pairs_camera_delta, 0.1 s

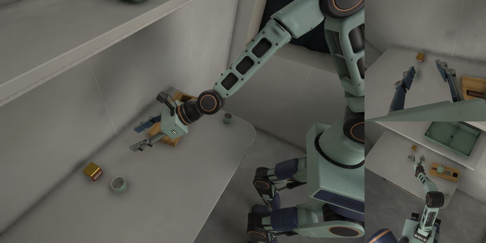R -146 53 702, -81 39 44, 1 -74 67, 68. Camera 748, -1 -66 -75

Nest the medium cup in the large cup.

position x=-21 y=+49 z=-5 rotation rx=-0.3 ry=-1.7 rz=-1.0
